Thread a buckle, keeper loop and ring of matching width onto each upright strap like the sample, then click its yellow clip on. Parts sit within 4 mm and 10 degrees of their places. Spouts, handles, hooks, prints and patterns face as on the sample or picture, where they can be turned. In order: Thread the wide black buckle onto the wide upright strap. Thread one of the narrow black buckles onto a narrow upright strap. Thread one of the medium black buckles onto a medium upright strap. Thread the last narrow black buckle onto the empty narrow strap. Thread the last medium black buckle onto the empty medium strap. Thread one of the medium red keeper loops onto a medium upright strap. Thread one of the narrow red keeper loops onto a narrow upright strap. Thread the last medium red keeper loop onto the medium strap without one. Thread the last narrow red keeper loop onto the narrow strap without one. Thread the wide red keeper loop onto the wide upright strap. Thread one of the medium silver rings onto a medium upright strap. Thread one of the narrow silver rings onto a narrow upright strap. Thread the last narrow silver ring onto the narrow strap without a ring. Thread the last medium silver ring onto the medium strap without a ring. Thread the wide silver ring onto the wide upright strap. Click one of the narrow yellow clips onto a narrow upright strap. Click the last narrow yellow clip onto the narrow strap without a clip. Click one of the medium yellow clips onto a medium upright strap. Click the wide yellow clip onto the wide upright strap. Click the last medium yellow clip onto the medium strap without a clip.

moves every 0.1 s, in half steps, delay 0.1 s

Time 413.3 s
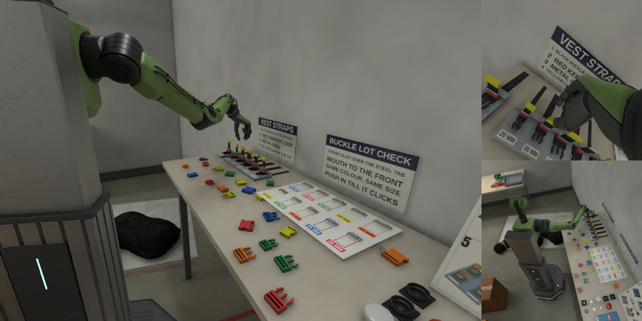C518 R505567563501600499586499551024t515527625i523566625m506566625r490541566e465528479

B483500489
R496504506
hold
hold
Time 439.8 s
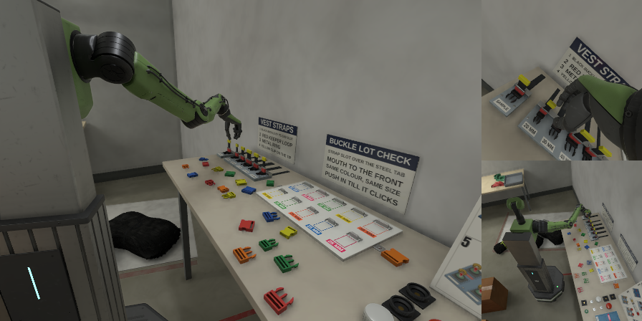C518 R495568567502600499580499560023t515528624i523566625m506566625r490540566e459526479

B470501455
B478500465
B488500483
R495502507
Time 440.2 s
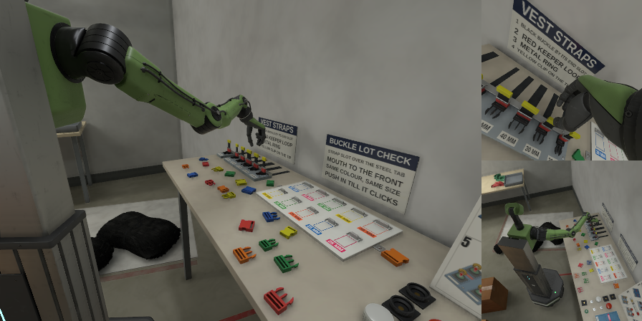C518 R521567534502600499588499547023t515528624i523566625m506566625r490540566e472526454

hold
hold
hold
hold
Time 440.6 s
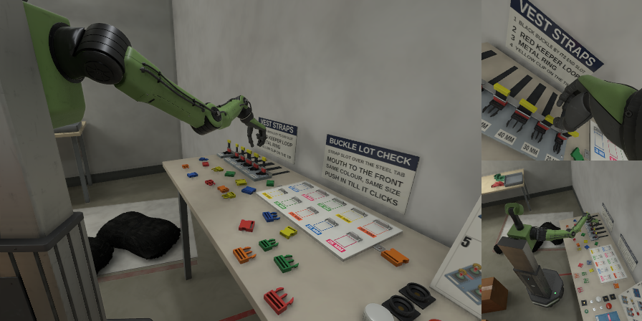C518 R520568535501600499588499547023t515528624i523566625m506566625r490540566e472526453

hold
hold
hold
hold
